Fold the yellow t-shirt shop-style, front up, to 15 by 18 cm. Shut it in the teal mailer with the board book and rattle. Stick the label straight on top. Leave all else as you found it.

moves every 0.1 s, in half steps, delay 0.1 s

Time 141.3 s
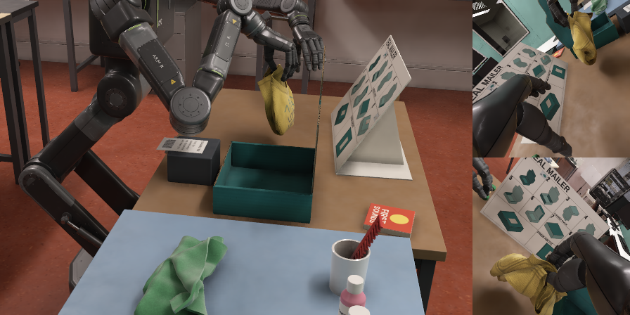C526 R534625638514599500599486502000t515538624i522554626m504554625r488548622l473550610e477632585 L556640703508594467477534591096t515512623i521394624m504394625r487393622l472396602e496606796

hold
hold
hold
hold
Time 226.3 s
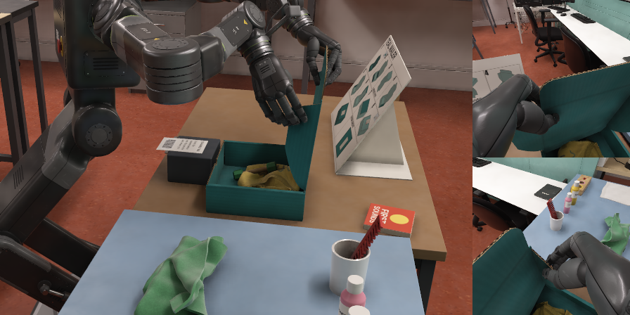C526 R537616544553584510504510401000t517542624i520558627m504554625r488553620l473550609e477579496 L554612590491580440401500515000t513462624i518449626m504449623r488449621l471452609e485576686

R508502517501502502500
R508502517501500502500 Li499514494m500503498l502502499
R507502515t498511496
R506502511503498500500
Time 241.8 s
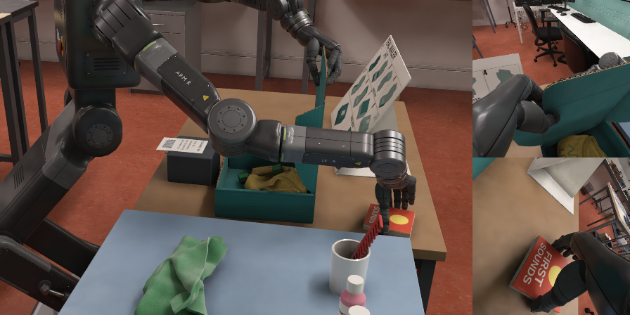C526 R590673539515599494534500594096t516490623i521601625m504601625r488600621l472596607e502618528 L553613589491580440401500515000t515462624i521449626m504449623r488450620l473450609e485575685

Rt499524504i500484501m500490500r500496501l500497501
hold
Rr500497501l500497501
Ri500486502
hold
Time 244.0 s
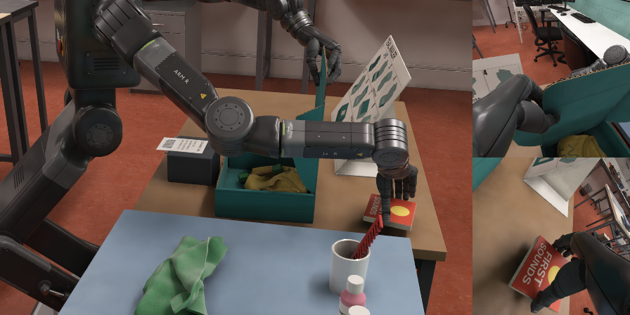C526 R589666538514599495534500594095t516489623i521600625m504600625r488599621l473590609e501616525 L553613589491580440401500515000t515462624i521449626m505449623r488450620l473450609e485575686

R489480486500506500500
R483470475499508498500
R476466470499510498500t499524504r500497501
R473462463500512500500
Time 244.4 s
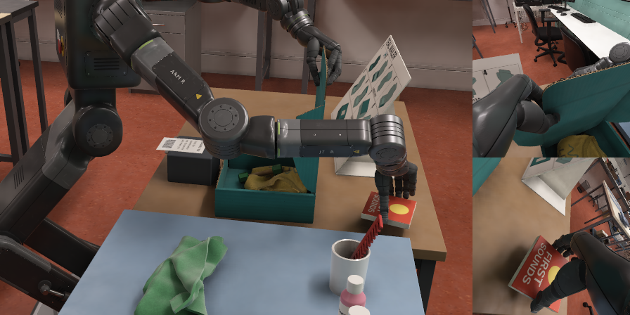C526 R587663534515599494538500593095t516490623i521600625m504600625r488599621l473590609e498615521 L553613589491580440401500515000t515462624i521449626m505449623r488450620l473450609e485575686

R469464461500514500500
R464466462500514500500
R461470465500512500500t498524504i500486502r501499500
R461474465500514500500e455478457
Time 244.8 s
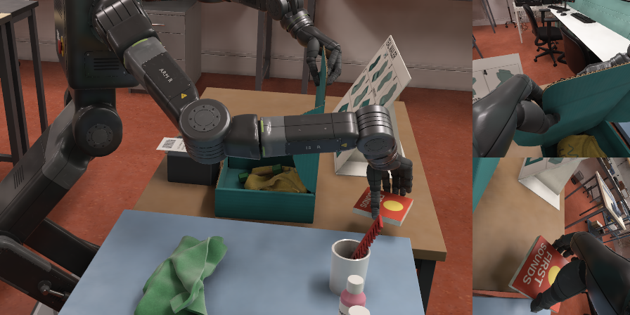C526 R581656526514599492547500588095t516490624i520600625m504600625r488599622l473590609e490613512 L553613589491580440401500515000t515462624i521449626m505449623r488450620l473450609e485575686

R457478463500516500500e451474455
R453480464500516500500e446472456
R448480465501514502500
R446482469501514502500
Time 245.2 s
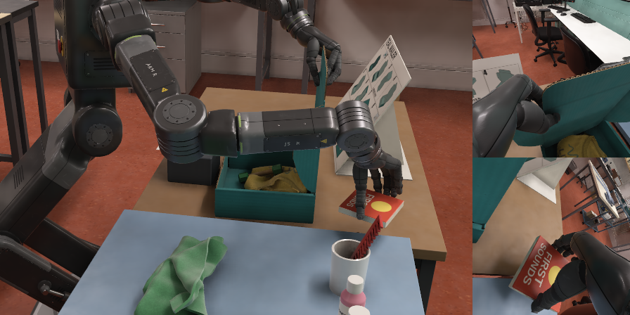C526 R572652518513599491556500583095t515489623i521600625m504600625r488600622l473590609e479608503 L553613589491580440401500515000t515462624i521449626m505449623r488450620l473450609e485575686

R445484473500514500500
R444488478500516500500
R443490484500516500500
R443494490500514500500
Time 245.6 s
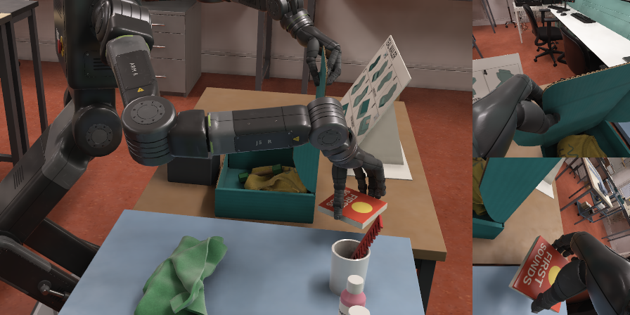C526 R561650512513599490565499576095t514489623i521600625m504600625r488600622l473591609e467607497 L553613589491580440401500515000t515462624i521449626m505449623r488450620l473450609e485575686

R441496494498512501500
R441496496500512503500
R438496499500514503500t501524504r500498500
R437496502500514500500
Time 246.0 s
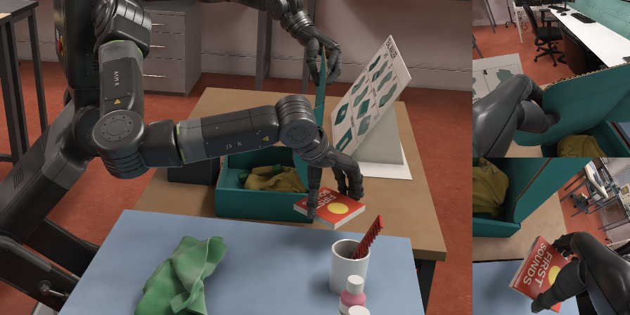C526 R549649511511599489572499570095t515489623i521600625m504600625r488600622l473591609e454614497 L553613589491580440401500515000t515462624i521449626m505449623r488450620l473450609e485575686

R436496503500512500500
R440498505500512500500
R439498508500512503500r500497501
R442498514500512503500
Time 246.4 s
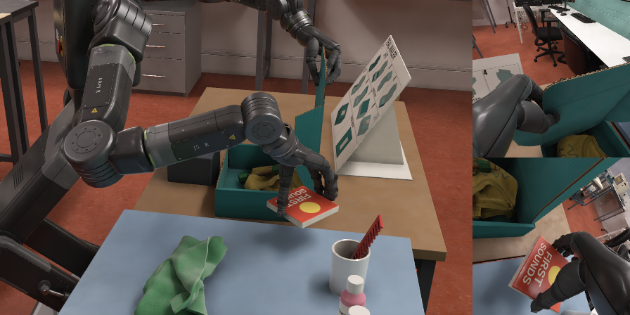C526 R536649511511599488578499563095t516489624i521600625m504600625r488599621l473591609e441620500 L553613589491580440401500515000t515462624i521449626m505449623r488450620l473450609e485575686

R441498519500510500500e443512515
R440498528500508500500
R441498535500508500500t499524504m501492501r500499500
R447500543500508500500
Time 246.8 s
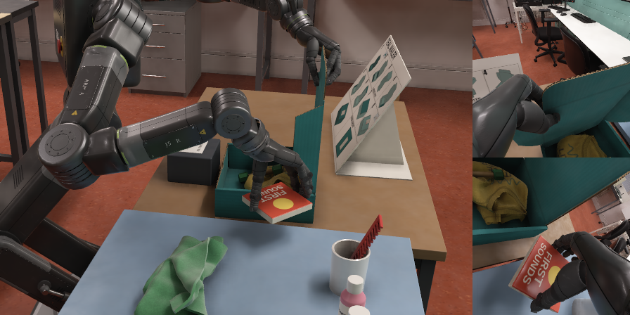C526 R524649515510599487582499557095t516489624i521600625m504600625r488599622l473591609e429623503 L553613589491580440401500515000t515462624i521449626m505449623r488450620l473450609e485575685

R454500545501508502500
R468500546501508502500
R482500545501508502500
R492500550501510502500
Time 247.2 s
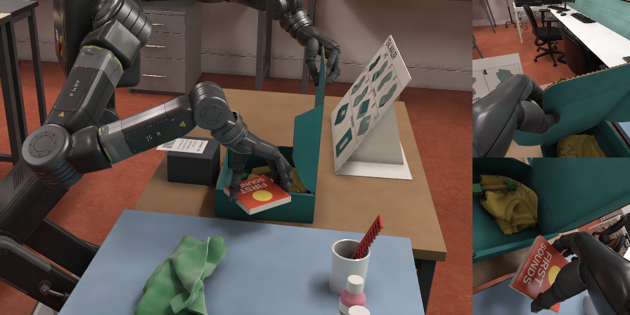C526 R515649524509599487586499552095t515490624i521600625m505600625r488599622l473591609e420626508 L553613589491580440401500515000t515462624i521449626m505449623r488450620l473450609e485575685

R497500557501510502500
R500500564501510502500
R503500567501510502500
R507500566500514500500
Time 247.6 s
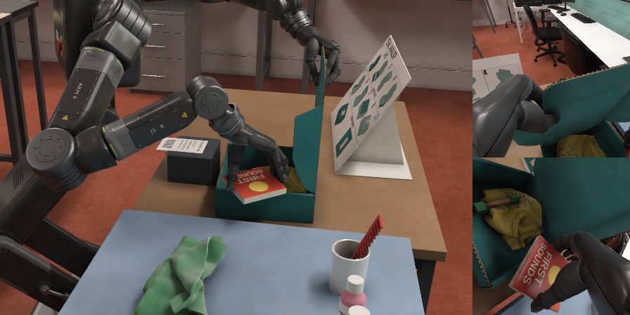C526 R515650536506599487589500545095t515490624i521600625m505600625r488599622l473591609e421628509 L553613589491580440401500515000t515462624i521449626m505449623r488450620l473450609e485575685

R510502564502518499500
R517502563502524499500 Lt501478491m500503499r500503498
R525504560500528500500
R530504553500530500500
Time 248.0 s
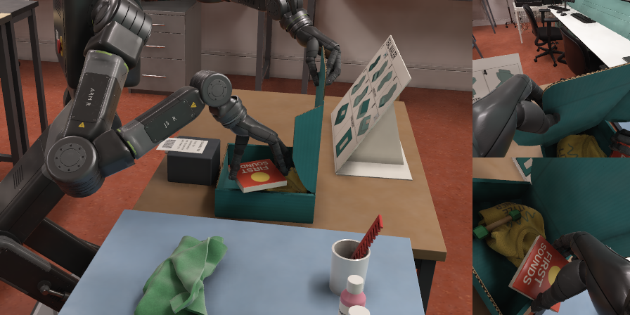C526 R517651549505599487595499532095t515490624i521600625m505600625r488599622l473591609e429632510 L553613589491580440401500515000t515462624i521449626m505449623r488450620l473450609e485575685

R531506545500530500500
R530510537500530500500
R528514531497532500500
R524518524497530500500
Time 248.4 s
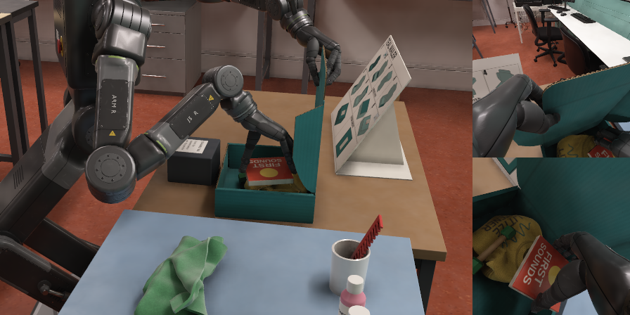C526 R524653557501599486600500510095t515490624i521600625m505600625r488599622l473591609e444638513 L553613589491580440401500515000t515462624i521449626m505449624r487450620l473450609e485575685

R518520519499526498500
R510524512500520497500
R503524507499512496500 Li499514494m500504498r501502499
R501514504
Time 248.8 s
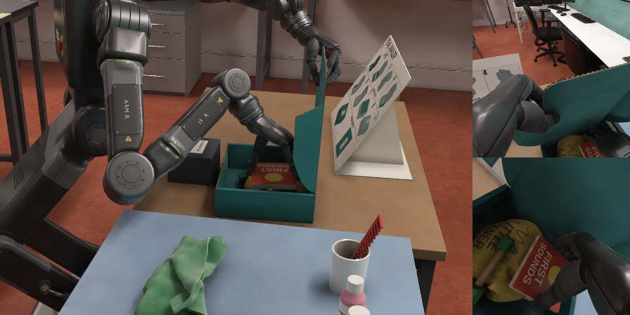C526 R527658560500599485600499492095t515490624i521600625m505600625r488599622l473591609e451643520 L553613589491580440401500515000t515462624i521449626m505449624r487450620l473450609e485575685

R498504504499502498500
R498498501 Li497511495
R498496501
hold
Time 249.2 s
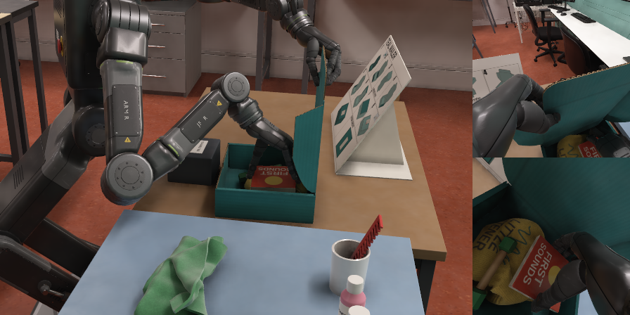C526 R527660560501599484600498491095t515490624i521600625m505600625r488599622l473591609e450644521 L553613589491580440401500515000t516462625i523449626m504449623r488450620l473450609e485575685

R500498503 Li498513495r500502499
R499500506
R500502510
R500504513t500523504m499491500r500497501
R500508513501500502500
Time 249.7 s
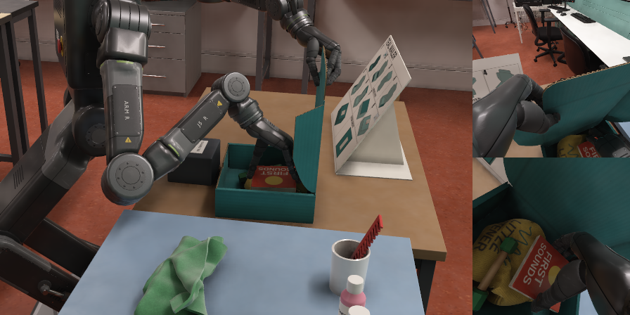C526 R528660561501599484600498491095t515490624i521600625m505600625r488599622l473591609e450644521 L553613589491580440401500515000t516461624i523449626m504449624r488449620l473450609e485575685

R499510508
R499510506503500500500r501499500
R498512504
R497514503503500500500
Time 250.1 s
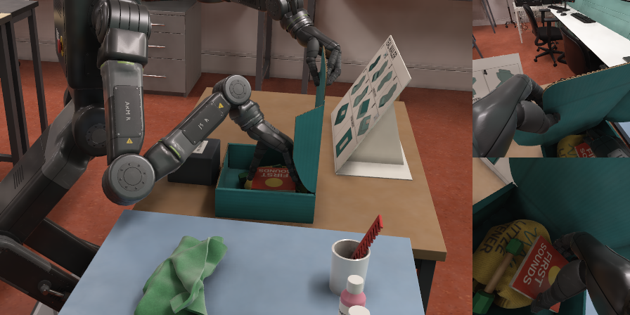C526 R528663563500599485600498491095t515489624i521600625m504600625r488599622l473591609e450645523 L553613589491580440401500515000t516461624i523449626m504449624r488449620l473450609e485575685

R498514501503500500500
R498510501
R498508501503500500500
R498506501
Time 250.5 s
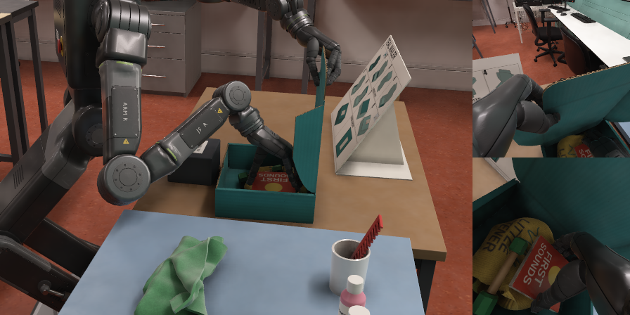C526 R528666563500599487600499491095t515489624i521600625m504600625r488599622l473591609e448646523 L553613589491580440401500515000t516461624i523449626m504449624r488449620l473450609e485575685

R498502501
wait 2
Rt500512503i500493501m500496500r500499500l500501500
R498498501t501500500i500500501m500499500r500500501l500501500
Rt500499500i500501500m500501500r500501500
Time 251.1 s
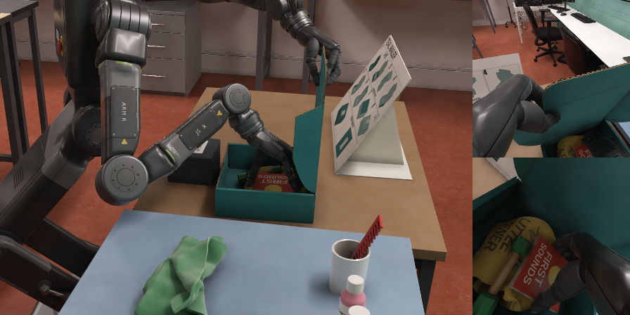C526 R528667563500599488600499491096t515489623i521600625m504600625r488599622l473591608e447646523 L553613589491580440401500515000t516461624i523449626m504449624r488449620l473450609e485575685

Rt500499499i500502500m500502500r500502500l500501499
Rt499498499i500502500m500503500r500503500l500502499
Rt500498498i500503500m500503500r500504500l500504498
Rt500494496i500508497m500508498r500509498l499510496
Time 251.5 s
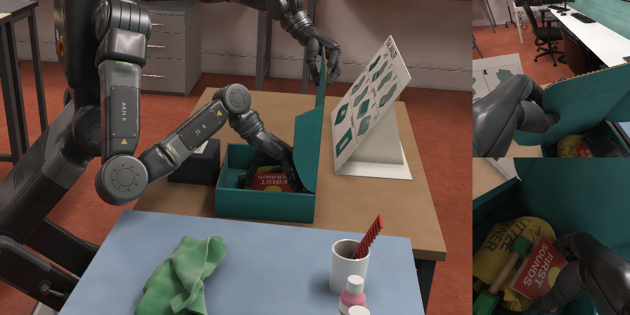C526 R528667563500599488600499491096t515486622i521604625m504603625r488603622l473590609e447646523 L553613589491580440401500515000t516461624i523449626m504449624r488449620l473450609e485575685

Rt500496498l499514493
Rt500498499l499514493
Rt500501501r499502499
hold
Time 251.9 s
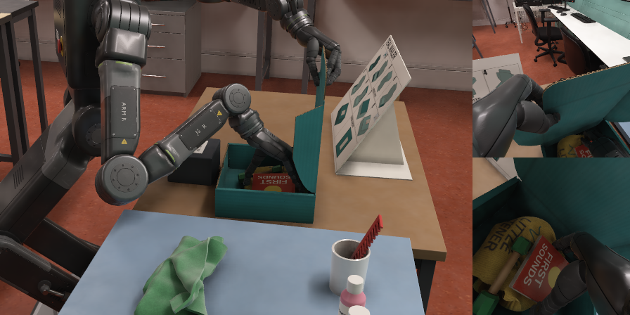C526 R528667563500599488600499491096t515482620i521606624m504610623r488610620l473602603e447646523 L553613589491580440401500515000t516461624i523449626m504449624r488449620l473450609e485575685

Rl499504497 Lt501478491i497514494
Rl499504497
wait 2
R498492501
R498484501499500498500
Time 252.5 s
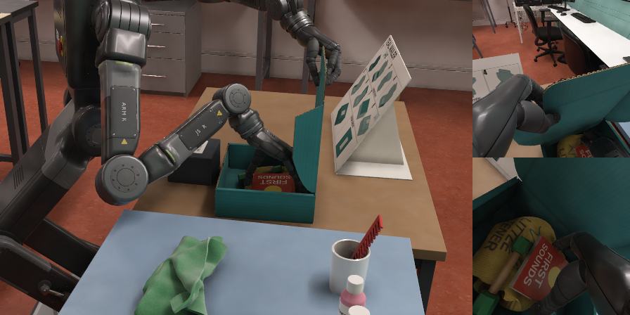C526 R528667563500599488600499491096t516484621i521606624m504610623r487610620l472606601e447646523 L553613589491580440401500515000t516462625i524449626m504449624r488449620l473450609e485575685

R497474503
R497470503l499504497
R497466503
R496464501502498499500
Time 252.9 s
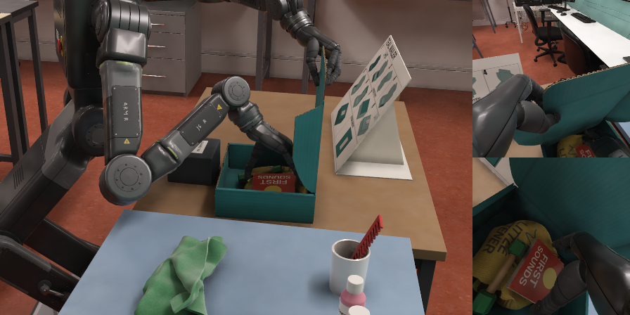C526 R527662563501599488600498491096t516484621i521606624m504610623r487610620l472606601e449645523 L553613589491580440401500515000t516462625i524449626m504449624r488449620l473450609e485575685

R492462499502496499500
R489464499503496500500
R489464499503498500500
R489468499503498500500
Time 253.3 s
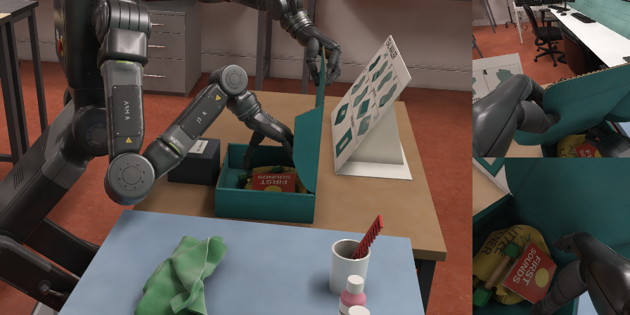C526 R526654563501599490600498493096t516484621i521606624m504610623r487610620l472607601e452644522 L553613589491580440401500515000t516462625i524449626m504449624r488449620l473450609e485575685

R492474499
R493480501502498499500
R496488501
hold
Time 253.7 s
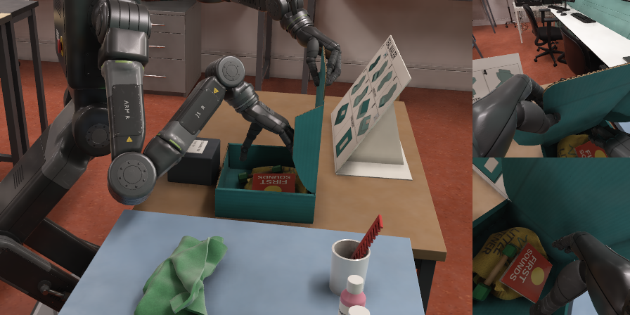C526 R525650563502600491600498494096t516484621i521606624m504610623r487610620l472607601e452644521 L553613589491580440401500515000t516462625i524449626m504449624r488449620l473450609e485575685

hold
hold
R498496501504498502500t499505503i500493502m500495502r500494502l500494504 Li496515494
R497494500508494501500t499510504i500488502m500489502r500489502l500489506
R497492497514492502500t500511503i500487501m500489502r500489502
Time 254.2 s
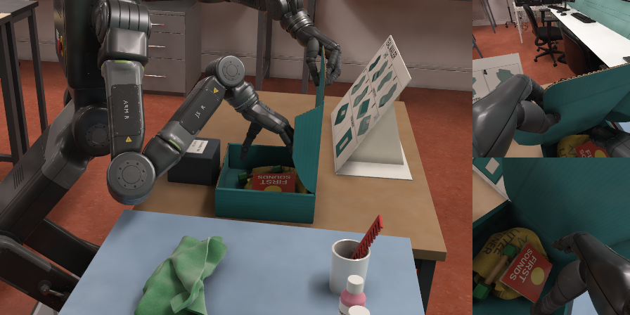C526 R524650563501600493600498495096t515486622i520601626m504608624r487608621l472604603e452644521 L553613589491580440401500515000t517462625i527450626m504449623r488450620l473450609e485575685

R495492494517490502500t500510502m500490501r500490500l500491504
R492492493520488502500t500507500i501493499m500489500r500488500l500491503
R492490493522486502500t500508500i501490500m500489500r500489500l500489502
R492488491524486501500t500511500i500489500m500489500r500488500l500496500
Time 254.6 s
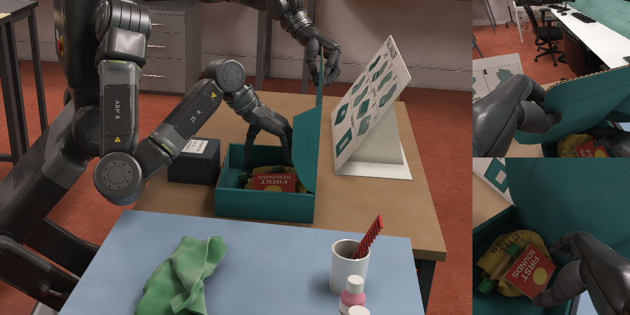C526 R524649562500600506600500503078t515498624i521589626m504593626r487592622l473587610e447643520 L553613589491580441401500515000t518463625i527451625m504450623r488450619l473450609e485575685

R491488489522486502500t500512500i500496500m500488500r500489500l500501499 Lt499476490i492514494
R484490487522486502500t500511500i500496500m500495500r500495500l499505498
R480490485521486501500t500504500m500495500r500496500l499504498
R475490479521486501500t500504500l499504498
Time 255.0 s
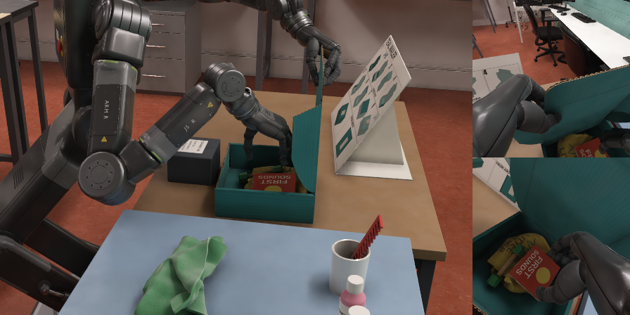C526 R521647560497598522599500513056t515511625i521581626m504582626r487581622l474582611e441643520 L553613589491580440401500515000t518463625i527451625m504450623r488450619l473450609e485575685

R473488476521484501500t500501500l499500498 Li492515493
R475488472523484500500t500509499i500495499m500497499
R476488470521486501500t500501500i500499500m500499500l499503498
R478486466518488501500t500501500i500501500l499500499
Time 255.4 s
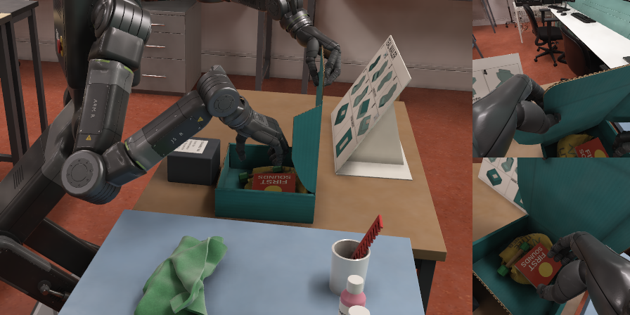C526 R516644555494593537597497524047t515516624i521577625m504579625r487580622l473581610e433643521 L553613589491580440401500515000t517462625i524450626m504449623r488450619l473450609e485575685

R481486464514492502500m500501500
R485486459513494503500t500499500l500498500
R484484454513494503500
R484484451513494503500
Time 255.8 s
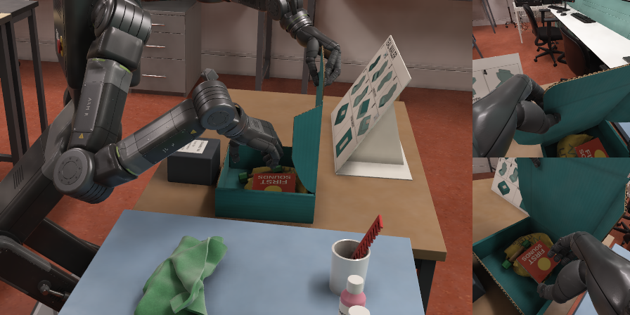C526 R512641545490588547595495530050t515514624i521579626m504579625r487580622l472582609e429642520 L553613589491580440401500515000t516462625i523450626m504449623r488450619l473450609e485575685

R485484453511494501500
R488482456511494501500
R492482458511496501500
R497482458511498504500
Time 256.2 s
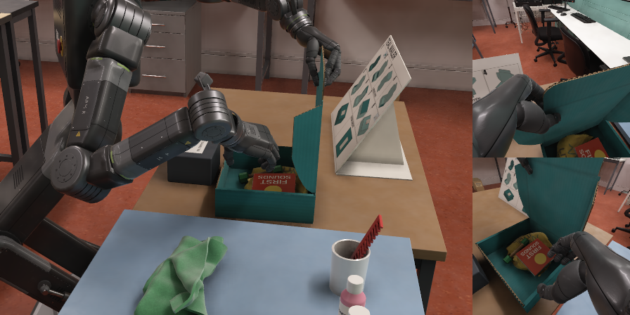C526 R509638537487584553594493533050t515514624i521579626m504579625r487580622l472582609e429640518 L553613589491580440401500515000t516462625i523450626m504449623r488450619l473450609e485575685

R503480459512498506500
R513478459512500506500
R522478457511500504500
R527478457509500505500e527466463 Lt500476490i496517492m500504498
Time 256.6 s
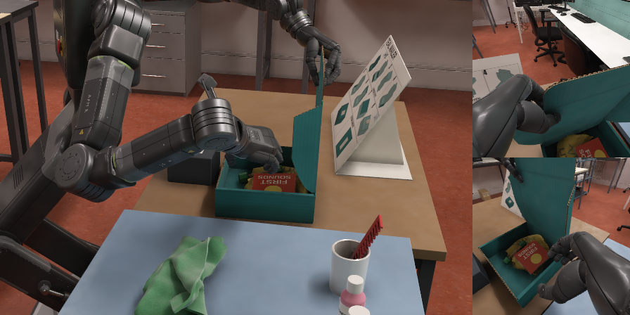C526 R512634527484578561594494533050t515514624i521579626m504579625r487580622l472582609e435636513 L553613589491580440401500515000t516462625i523450626m504449623r488450620l473450609e485575685

R531478459509500505500e525454457
R535478467511500507500e530458463
R537478473512502506500e537470473 Li499516493r501501500
R538480480511502504500
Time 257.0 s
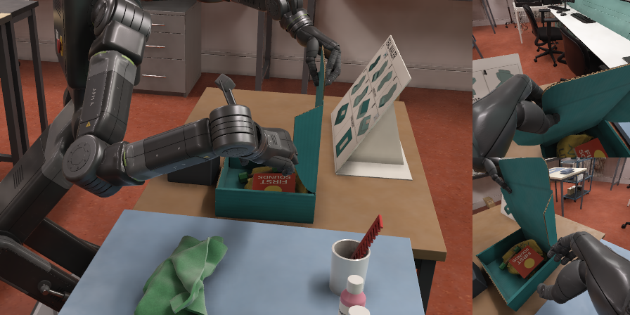C526 R518630520481572566594495533050t515514624i521579626m504579625r487580622l472582609e439629506 L553612589491580440401500515000t515462625i520450626m504449623r488450620l473450609e485575685

R537480488511502504500
R542478497509502505500 Li501515494
R547478504509504505500
R550476508509504505500
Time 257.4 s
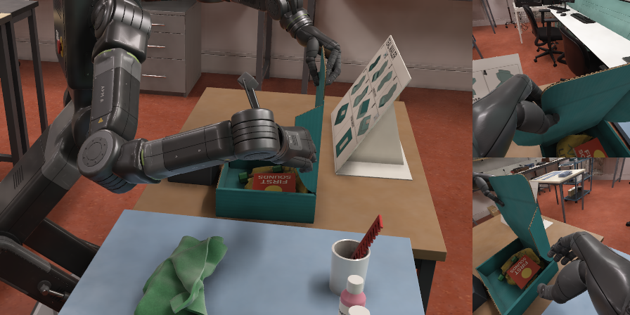C526 R526626518479566572595496531050t515514624i521579626m504579625r487580622l472582609e447625503 L553612589491580440401500515000t514462624i517449625m504449623r489449620l473450609e485575686

R553476511511504507500
R553478514509504505500
R551480518509504505500
R548480521511504504500
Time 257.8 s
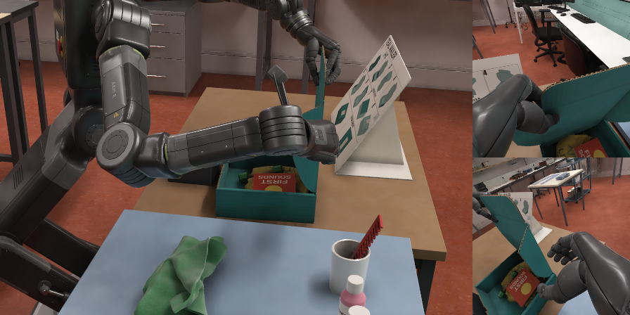C526 R537621520478560577596498528050t515514624i521579626m504579625r487580622l472582609e456621501 L553612589491580440401500515000t514462624i517449625m504449623r489449620l473450609e485575686

R543482525511504504500
R534488526509504505500
R525490531509504505500
R514492533508502504500
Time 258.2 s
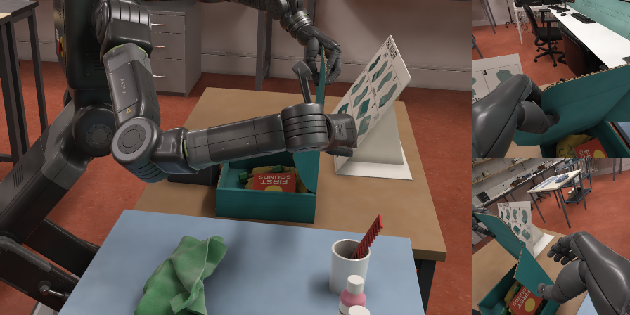C526 R546618525478553582597500526050t515514624i521579626m504579625r487580622l472582609e463618501 L553612589491580440401500515000t514462624i517449625m504449623r489449620l473450609e485575686

R503496536504502502500
R496498534
R494498528
R495498517
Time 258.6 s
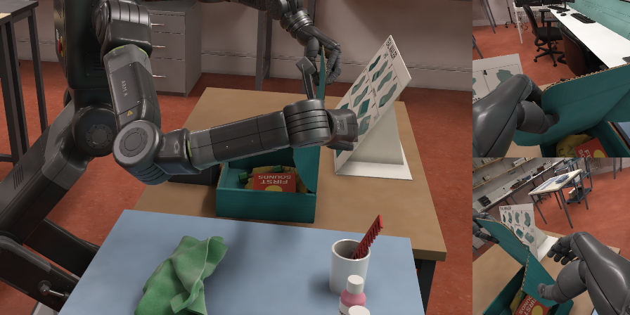C526 R546618532478550584597501525050t515514624i521579626m504579625r487580622l472582609e463620502 L553612589491580440401500515000t514462624i517449625m504449623r489449620l473450609e485575686

hold
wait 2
R498498504 Lt504477490i502516493r499500500
R499498508
R500498513502500499500
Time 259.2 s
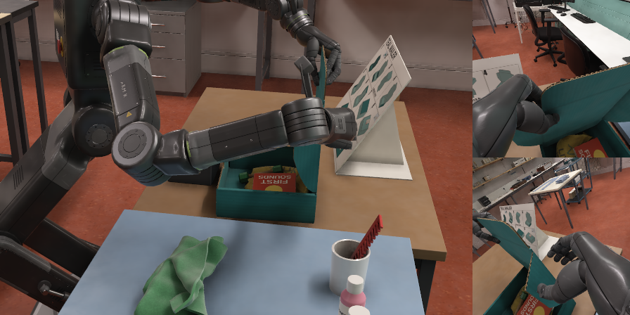C526 R546618533478550584597500525050t515514624i521579626m504579625r487580622l472582609e463621503 L553612589491580440401500515000t514462624i518449626m504449623r489449620l473450609e485575686

R498496514 Li496513494r500501499
R495496517
R494496518500504500500
R492498519500506500500 Lt501477491i500516494
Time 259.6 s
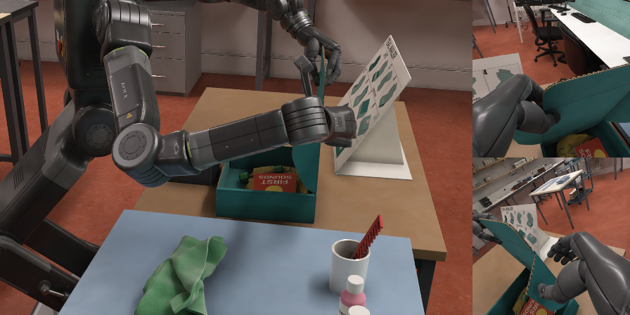C526 R546618535478550584597500525050t515514624i521579626m504579625r487580622l472582609e462622503 L553613589491580440401500515000t516461624i519449626m504449624r488449620l473450609e485575685

R491498518500508500500
R494498518500508500500
R497498518500510500500
R498498520500510500500
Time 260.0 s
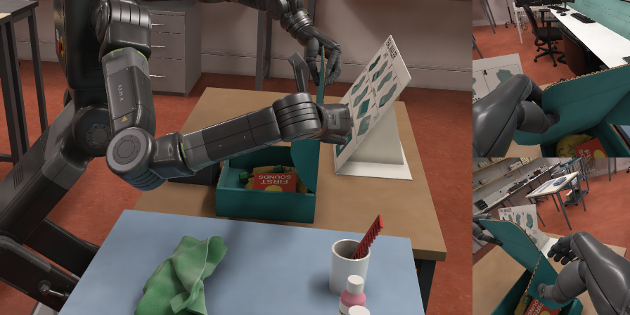C526 R545618539483550585598500520050t514514624i521579626m504579625r487580622l472582609e459625504 L553612589491580440401500515000t515461624i519449626m504449624r488449620l472450609e485575686

R498498520500512500500t501500500
R499498518500512500500
R501498517500512500500t502500500
R503498513500510500500
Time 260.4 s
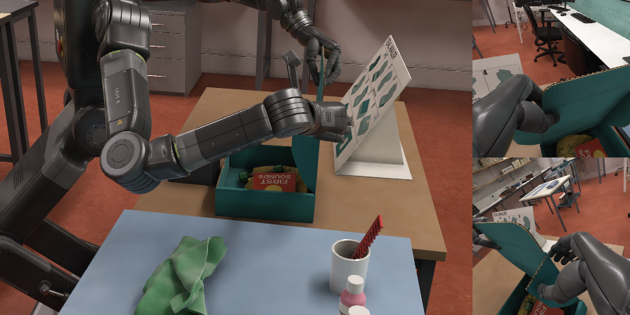C526 R546618542489550586599500512050t514514624i521579626m504579625r487580622l472582609e456627505 L553612589491580440401500515000t514461624i519449626m504449624r488449620l472450609e485575686

R502498509500508500500
R501498507 Lr500501500l499500500
hold
Rt503501501
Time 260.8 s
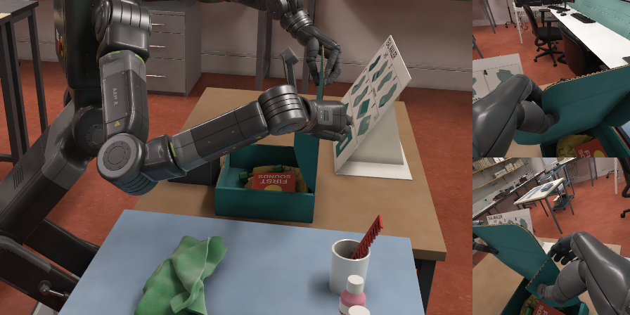C526 R546618544494550587600500507051t514514624i521579626m504579625r487580622l472582609e455628506 L553612589491580440401500515000t514461624i519449626m504449624r488449620l472450609e485575686

hold
hold
R498498504500502500500t501500500i500494500m500495500r500494500l500494500
R499498506500504500500i500489500m500489500r500489500l500488500
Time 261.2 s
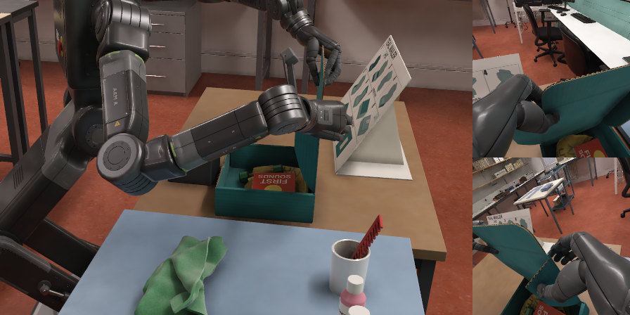C526 R546618544494550587600500507050t515514625i521579626m504579625r487580622l472582609e455628506 L553612589491580440401500515000t514461624i519449626m504449624r487449620l471450609e485575686

R501498507500506500500i500488500m500488500r500488500l500488500
R500498510500506500500t501500500i500487500m500488500r500488500l500488500
R500498510500506500500t501503500i500500499m500501500r500496500l500497500
R500498510500508500500t501509499i500500499m500503500
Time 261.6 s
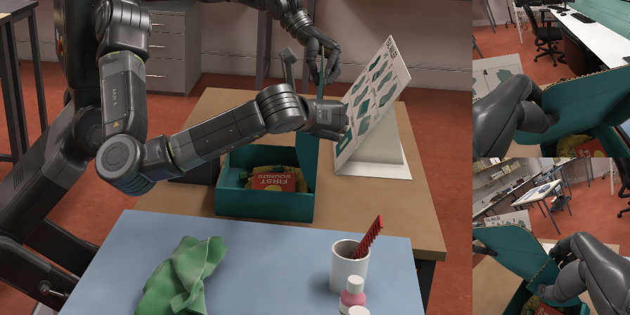C526 R547618544497550587600500504039t514513625i521567626m504567625r487567622l472569609e454629506 L553612589491580440401500515000t514461624i519449626m504449624r487449620l471450609e485575686

R500498510500508500500r500501500
R500498510500508500500t502510499i500497500m500498500r500497500l501497500
R499498508500508500500 Ll501501500
R499498508499508498500t502506500i500496500
